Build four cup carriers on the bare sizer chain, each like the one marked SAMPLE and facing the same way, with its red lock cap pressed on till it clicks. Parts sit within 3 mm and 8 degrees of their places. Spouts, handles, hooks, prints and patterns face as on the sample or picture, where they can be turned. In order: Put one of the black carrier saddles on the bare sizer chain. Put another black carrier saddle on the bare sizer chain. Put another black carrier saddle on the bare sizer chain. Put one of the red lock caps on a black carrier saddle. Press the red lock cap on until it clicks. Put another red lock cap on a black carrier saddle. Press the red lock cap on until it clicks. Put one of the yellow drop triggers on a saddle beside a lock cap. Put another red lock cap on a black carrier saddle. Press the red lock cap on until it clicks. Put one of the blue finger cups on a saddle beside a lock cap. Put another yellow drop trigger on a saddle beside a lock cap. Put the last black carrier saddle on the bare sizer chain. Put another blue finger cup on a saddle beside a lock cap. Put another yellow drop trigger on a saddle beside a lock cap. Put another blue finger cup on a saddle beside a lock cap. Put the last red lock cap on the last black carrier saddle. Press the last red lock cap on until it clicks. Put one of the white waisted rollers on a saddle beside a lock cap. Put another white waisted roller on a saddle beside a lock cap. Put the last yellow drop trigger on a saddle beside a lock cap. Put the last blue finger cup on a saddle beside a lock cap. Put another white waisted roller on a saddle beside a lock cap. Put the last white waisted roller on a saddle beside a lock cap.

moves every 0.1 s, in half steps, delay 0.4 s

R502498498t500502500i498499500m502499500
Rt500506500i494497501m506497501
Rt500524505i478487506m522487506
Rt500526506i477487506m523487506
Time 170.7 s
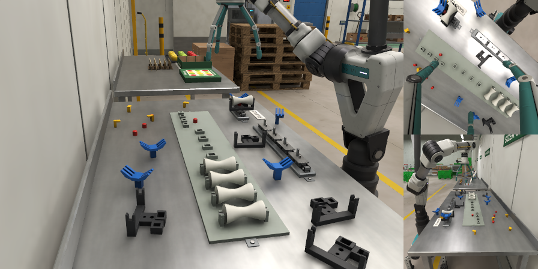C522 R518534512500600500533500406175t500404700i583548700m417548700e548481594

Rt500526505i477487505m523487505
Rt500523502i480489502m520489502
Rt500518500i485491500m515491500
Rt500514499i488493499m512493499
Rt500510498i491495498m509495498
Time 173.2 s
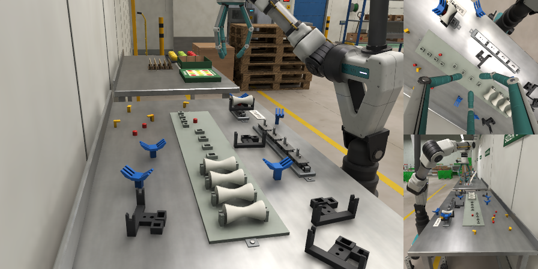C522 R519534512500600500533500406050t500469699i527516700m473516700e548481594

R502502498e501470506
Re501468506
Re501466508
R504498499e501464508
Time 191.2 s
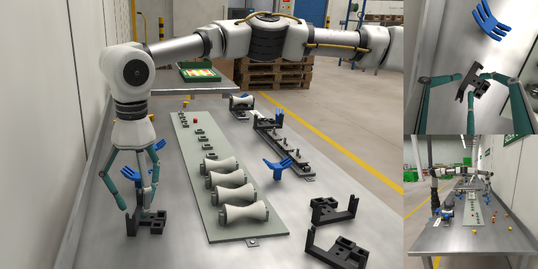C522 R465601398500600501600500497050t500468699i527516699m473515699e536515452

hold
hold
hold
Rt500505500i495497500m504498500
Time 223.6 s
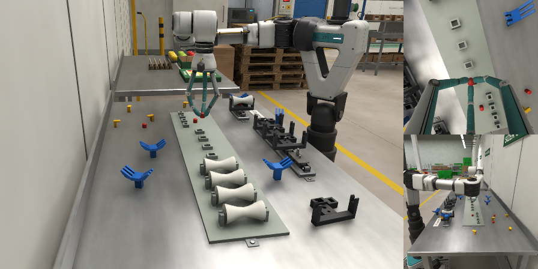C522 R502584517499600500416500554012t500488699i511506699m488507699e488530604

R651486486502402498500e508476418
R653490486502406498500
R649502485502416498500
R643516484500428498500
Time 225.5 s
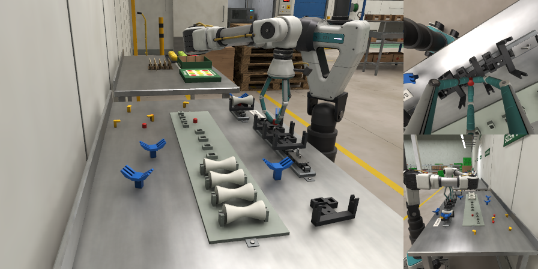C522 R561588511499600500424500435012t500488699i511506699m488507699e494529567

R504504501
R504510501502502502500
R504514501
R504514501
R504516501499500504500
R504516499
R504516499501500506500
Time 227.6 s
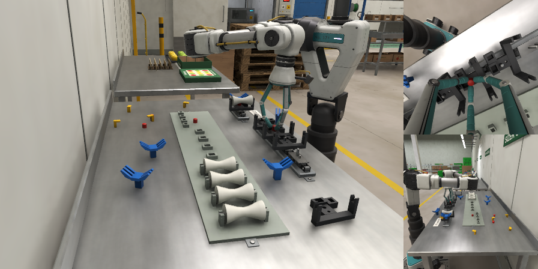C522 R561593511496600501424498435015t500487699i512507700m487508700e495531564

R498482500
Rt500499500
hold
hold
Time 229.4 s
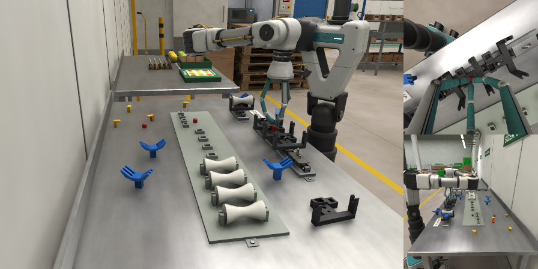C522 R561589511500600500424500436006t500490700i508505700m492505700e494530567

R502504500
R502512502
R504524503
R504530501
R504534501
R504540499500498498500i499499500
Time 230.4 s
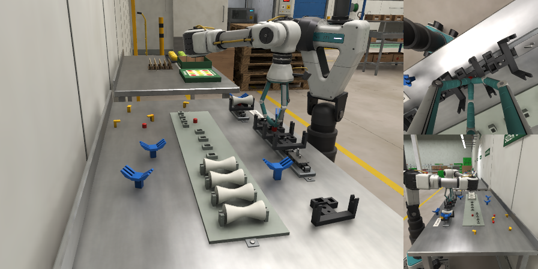C522 R561591511499600500424499436001t500493699i506504699m495504698e494531567

R502530498m500500501
R504520499
R504510499
R504502499
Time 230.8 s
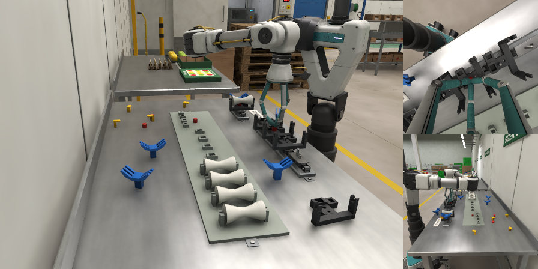C522 R561591511500600499424500435001t500493699i506504698m494504697e494532568

hold
R504502501
R504502501
Rm501500500
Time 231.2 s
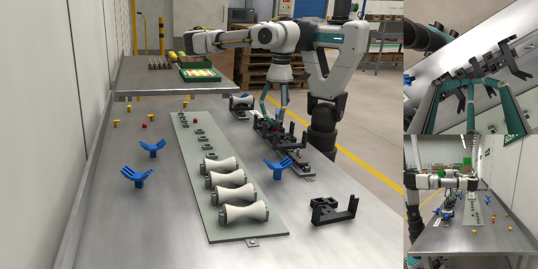C522 R561591511501600500424500435001t500493699i506504699m494504697e494532568

hold
hold
R500484502500502502500i500499500
R491464506500506502500i500499500m500499500
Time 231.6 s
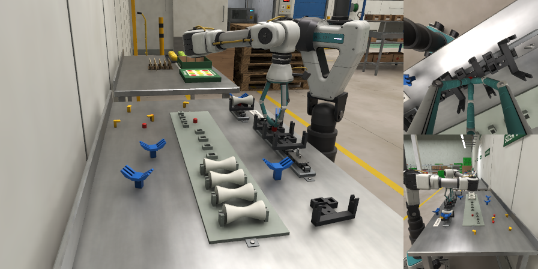C522 R561591511501600500424501435001t500493699i506504699m494504698e494532567

R466442520500518500500t500497500i502501500m498501500
R437434536500534500500t500492500i507504500m492504501
R406444552500554500500t500488500i511506500m488507501
R385462563500570500500t500490500m491505501e469478645
R376478568500584500500t500495500m496502501
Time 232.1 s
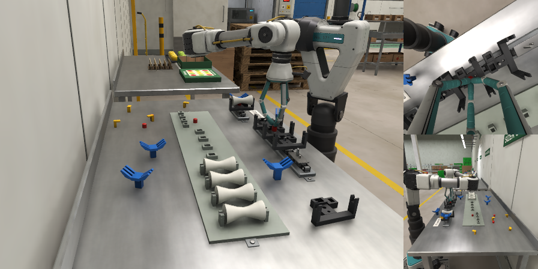C522 R560589511500600500423500436001t500493700i506504699m494504698e494531568

R374490569500592500500
R378500568502598500500
R383506565502602500500
R388508562502602500500
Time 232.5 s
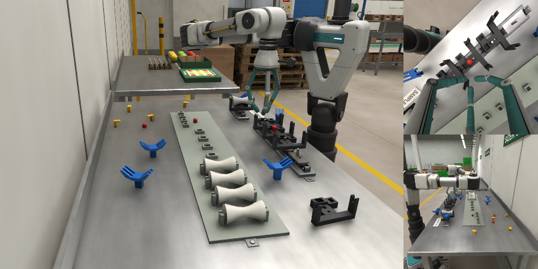C522 R548581518500600500410500456024t500482700i516509699m483509699e490526582

R390510560502602502500
R392510558502602502500
R394512559500604502500e522496603
R397514557500604502500
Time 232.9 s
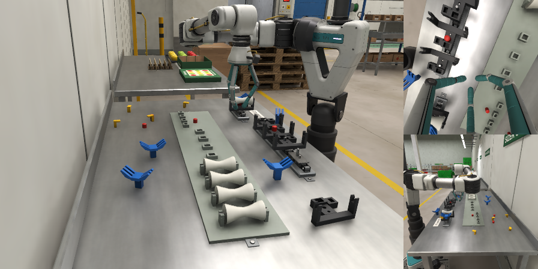C522 R528580529501600500400501505027t500480700i517510699m483510700e488526605

R397514557500604502500
R397516557500602500500
R397518557502602500500
R394520559502602500500
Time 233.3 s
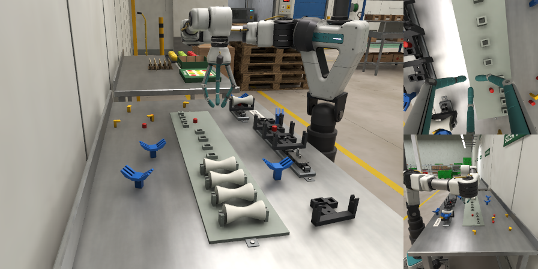C522 R511582538501600500418501557027t500480700i517510699m483510700e490526622

R392520560502602502500
R387522564500602502500
R383524565500602502500
R378528568500600502500
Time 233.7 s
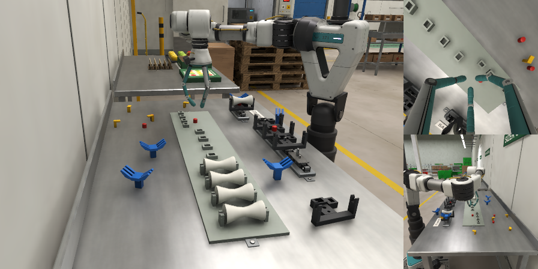C522 R494585546501600499461501592027t500480700i517510699m483510700e494526634

R374530567502596502500
R374530567502586502500
R383532565502576502500
R403530554500556502500e503500507
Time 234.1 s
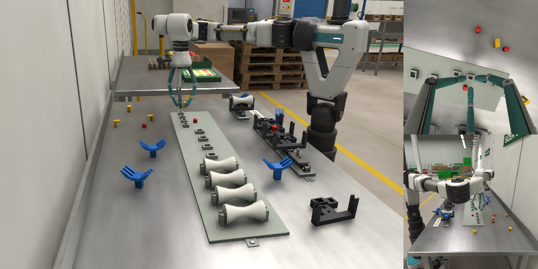C522 R477589556501600500515500599027t500480700i517510699m483510700e497526642

R430528542500538502500
R459518525500522502500
hold
R495502503
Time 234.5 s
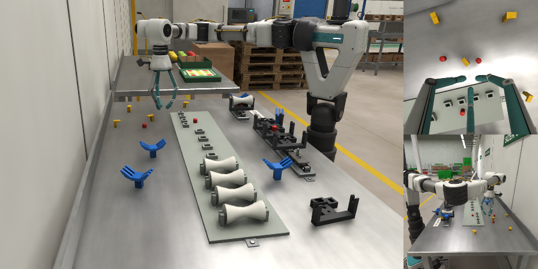C522 R457594566501600500560500580027t500480700i517510699m483510700e499527645

hold
hold
hold
R504502501500480500500
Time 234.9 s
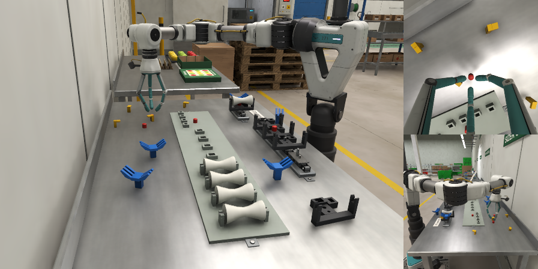C522 R448598572501600500573500569027t500480700i517510699m483509700e499527645

R504506501500462500500
R504520501500460500500
R502530500500470500500
R502534500
R502528500500492502500
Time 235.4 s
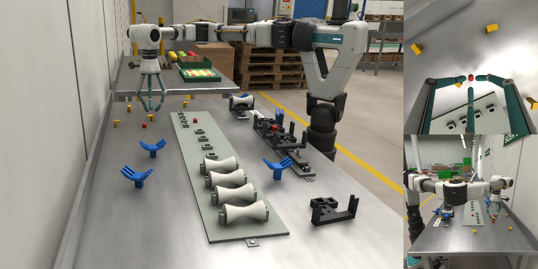C522 R447598572500600500572500570027t500480700i517510699m483510700e499527645

R504518501
hold
hold
hold
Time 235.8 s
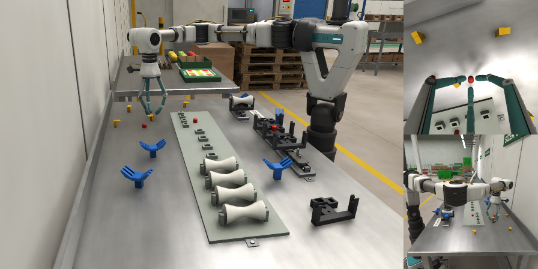C522 R447602572500600500558500581027t500480700i517510699m483509700e499528645

hold
hold
Rt500505500i496498500m505497500
hold
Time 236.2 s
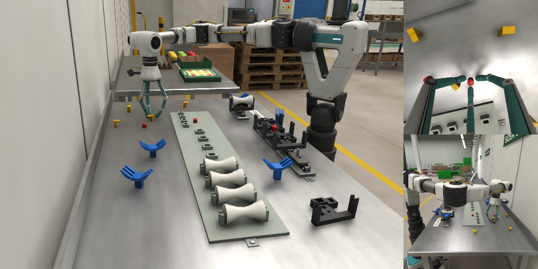C522 R447605572500600500557501582027t500480700i517510699m483510700e499529646

Rt500505500i496498500m505497500
Rt500505500i496498500m505497500
Rt500505500i496498500m505497500
Rt500501500i499500500m501500500
Rt500504498i494496498m506497497
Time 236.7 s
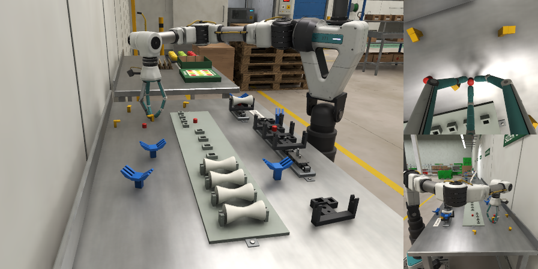C522 R447605572500600500557501582018t500485700i514508699m487507700e499529646

Rt500508496i489493495m512494494
R502484500t500509497m512493495
R502464500
R513442496500494500500t500507498i489494496m510494496
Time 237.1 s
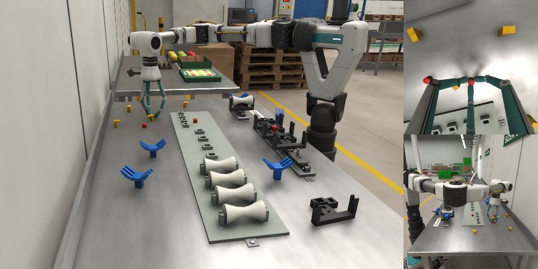C522 R447605572500600500557501582015t500487700i513508700m489506701e499529646

R533430487500486500500
R565432477502470500500
R600442465502450500500
R625454457502428500500
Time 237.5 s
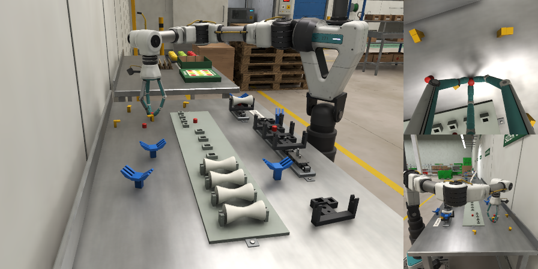C522 R447602572500600500557501582011t500488699i512507699m490505699e499528646

R640460452502412500500
R642466452502402500500
R640470453502396498500e495492491
R634474454502394498500
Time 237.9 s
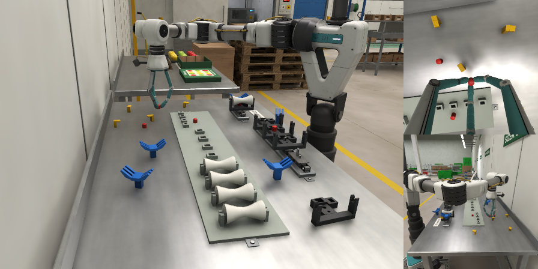C522 R457593568499600500542500591012t500488699i512507699m490505699e499527647

R627476457502392498500
R623478457500392498500
R621480458502392498500
R621482460502392498500
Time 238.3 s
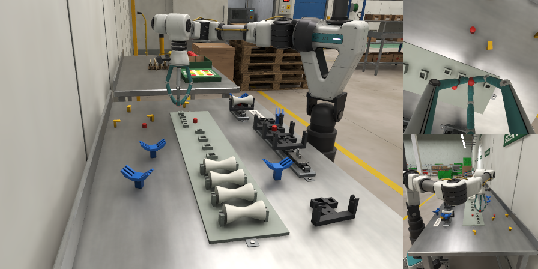C522 R478588561498600501491499600012t500488699i512507699m490505699e499526647

R619484460502392498500
R619486460502392498500m510495497e477498443
R621488460502392498500e477496435
R623488459502392498500
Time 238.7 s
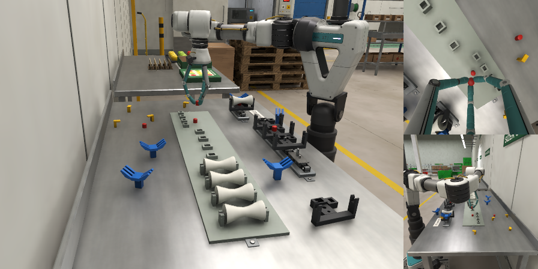C522 R497585554498600501437498578012t500488699i512507699m490505699e497525642

R627488457502392498500
R634492454502392498500
R640492452502394498500
R643500450502400500500e485504351
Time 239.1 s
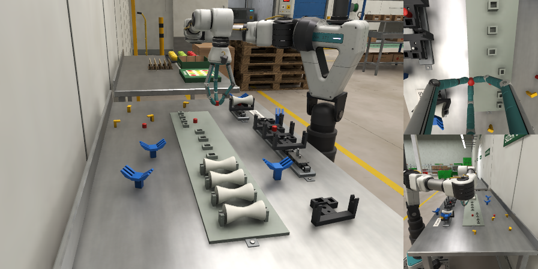C522 R515583548498600501405498530012t500488699i512507699m490506700e493525632

R643514450502410500500e495506343
R627526457502426500500
R599534469502448498500
R566532481502468498500
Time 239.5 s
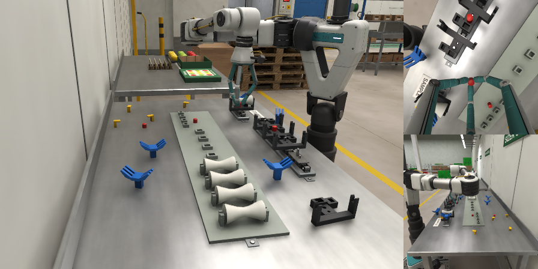C522 R536582540498600501404498473012t500488699i512507699m490506700e489526614

R536522492500484498500
Rm511495496
hold
hold
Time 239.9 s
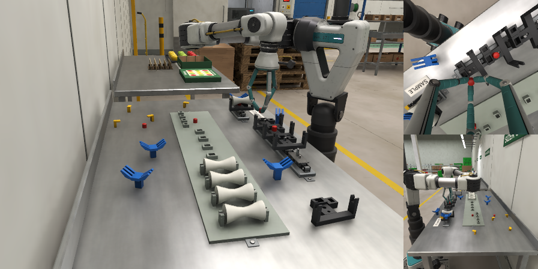C522 R554586534497600501421498438012t500488699i512507699m490506700e489527589

hold
R502504500
R502510500
R502514502
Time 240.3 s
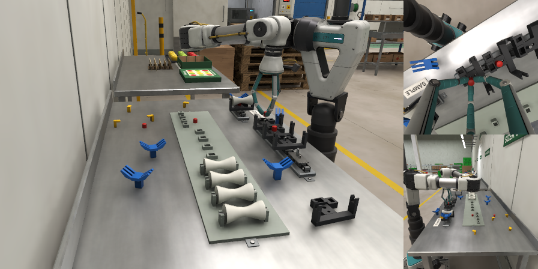C522 R557588533497600501424499434012t500488699i512507699m490506700e489529585

R502514500
R504514501
R504516501498500502500
R504516501
R504514503498500502500
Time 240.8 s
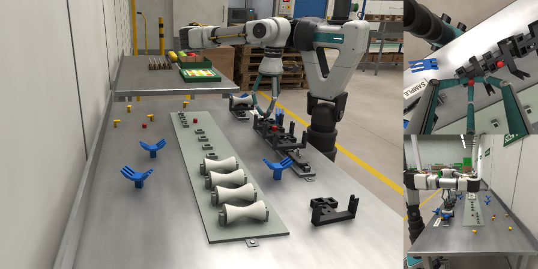C522 R557589533498600501424499435012t500488699i512507699m490506700e489530585

R504510501498500502500
hold
hold
hold
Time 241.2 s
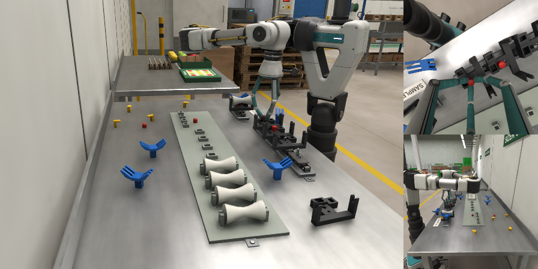C522 R557592533497600501424498435012t500488699i512507699m490506700e489531586

Rt500504499i491495497m508496497
Rt500501500i497498499m503499499
Rt500499500i501500500m499500500
R502496498t500498500i501500500m499500500
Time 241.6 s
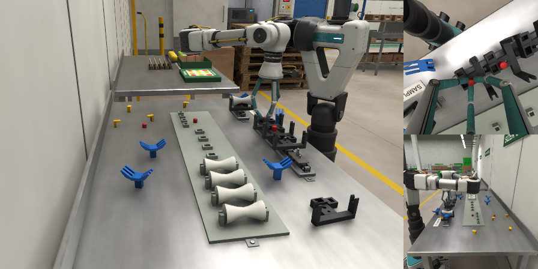C522 R557593534496600500424497435011t500489699i512507699m490506700e489532586

R502488498t500497500i501501500m498501500
R502480500500500498500t500497500i502501500m498501500
R502472498501500496500t500497500i503502500m497502500
R500472498501500494500i502501500m497502500
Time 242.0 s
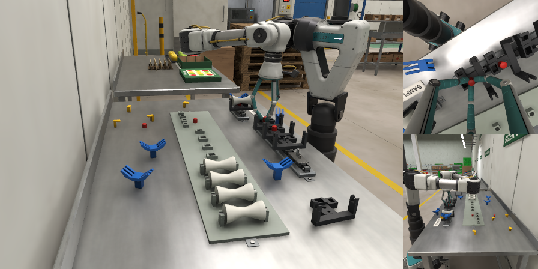C522 R557593534497600500424497435014t500488699i513508700m489507700e489532586

R500478498501500494500
Rt500499501
hold
hold
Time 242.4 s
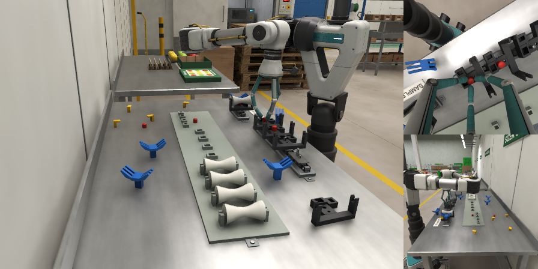C522 R557591533498600500424498435021t500484699i516509700m486508700e489531586

R504498499t500499500
hold
Rt500502501i498498501m502498501
Rt500502501
Rt500502501m502498501
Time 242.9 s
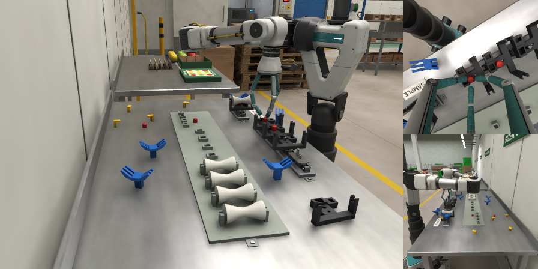C522 R557589533500600500424500434023t500483700i516509700m485509700e489530588

Rt500504500i496498500m504498500
Rm504498500
Rt500505499i496498499m505498499
Rt500505499i496498499m505497499
Rt500505499i496498499
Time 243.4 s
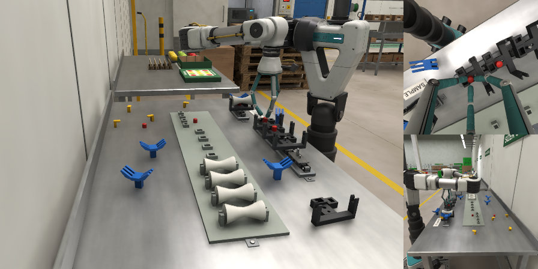C522 R557589533500600500424500435019t500484701i514508701m486508701e489530587

Ri496498499
Rt500502500
Ri498499500
hold
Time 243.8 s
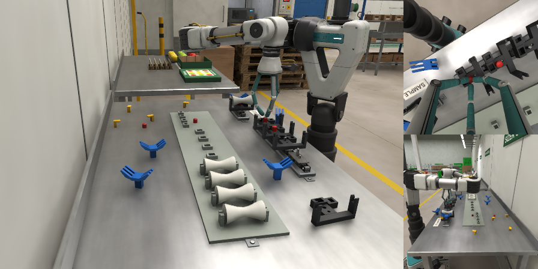C522 R557589533500600500424500434008t500490700i510505700m492505700e489530587

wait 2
R502506500
R504514501
R504522501
R504528501
R502530500m501499500
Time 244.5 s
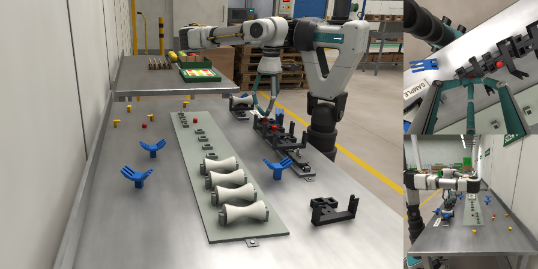C522 R557589533500600500424500434001t500493700i506504700m494504700e489530587

R502536500
R502536500t500501500
R502536498m501499501
R502536498
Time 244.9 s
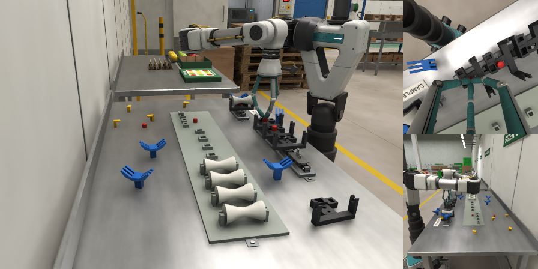C522 R557591533500600500424500435002t500493700i506504699m493504700e489531588

hold
R502526498i500499501m501499501
R502516498
R502508498
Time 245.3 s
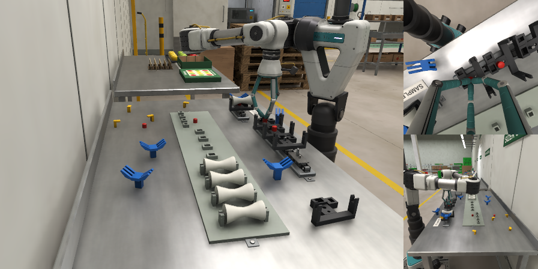C522 R557591533500600499424499434002t500494699i506504698m493504698e489532588

R502502500
hold
R504502501
hold
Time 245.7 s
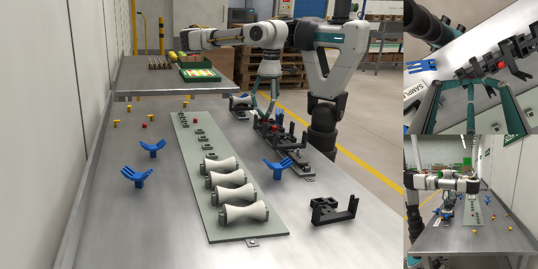C522 R557591533500600500425500434002t500494699i506504698m493504698e489532588

hold
R498482502500502500500
R489464506
R458452519500508500500t500498500i501501500m499501500
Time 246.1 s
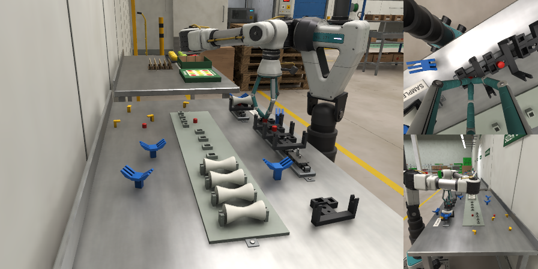C522 R557591533500600500424500434002t500494699i506504699m493504699e489532588

R427452534500514500500t500492500i506504500m494504500e490470616
R394464548500520500500t500487500i511506500m489507500
R374478559500526500500t500489500i509505500m491505500
R365490564500530500500
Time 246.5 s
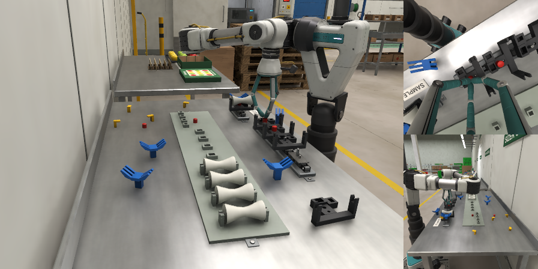C522 R556589533500600500424500435002t500494700i506504699m493504699e489531588

R361498565500534502500
R359500565500536502500
R359502565502538502500
R359504565502540502500
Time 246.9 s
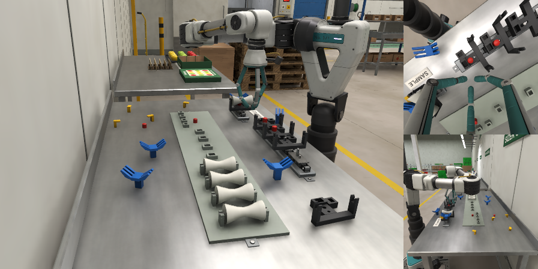C522 R542583539501600500419500442024t500482700i516509699m484510699e488527608

R359504565502544502500
R359506565500544502500
R360508567500546502500
R358508567500546502500
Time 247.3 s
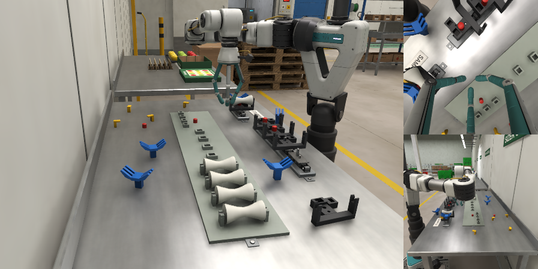C522 R520583549501600500409501458027t500480700i517510699m483510699e493527632

R358510567502546502500
R361512565502546502500
R361514565502546502500
R361516565500544502500
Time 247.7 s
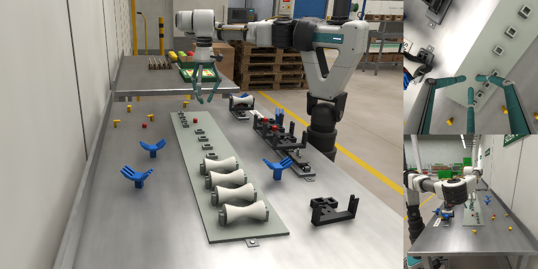C522 R498585559501600500402501481027t500480700i517510699m483510699e500526647

R361516565500544502500e501494504
R361518565500542502500
R361518565502540502500
R361520565502538502500
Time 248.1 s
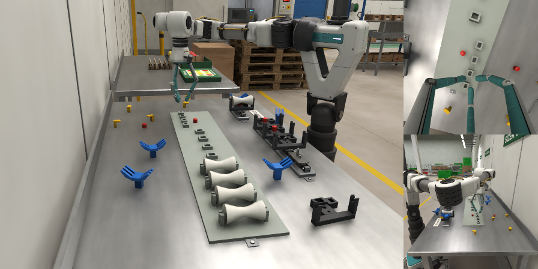C522 R475587569501600500400501505027t500480700i517510699m483510699e503525653

R361520563502534502500
R363520563500532502500
R370520560499528504500
R391518552501522504500
